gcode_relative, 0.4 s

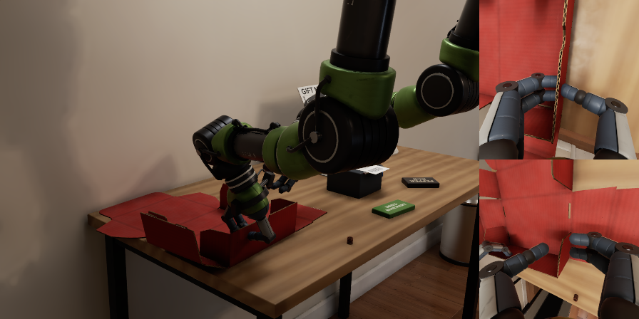R 519 -114 87, 15 42 -90, 17 -90 -39, 28, tips 0 -23 130, 12 22 131, -12 22 131. L 435 59 43, 27 -32 -91, -96 -9 -26, 0, tips 0 9 126, 12 -5 128, -12 -4 128. Base. Camera -264 811 501, 67 -69 -27, -72 -70 1

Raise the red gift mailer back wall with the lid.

T1 G91 G1 X90.7 Y14.0 Z0.9 A-15.0 B-0.6 C-2.9 S27.7
T2 G91 G1 X0.3 Y0.1 Z-0.2
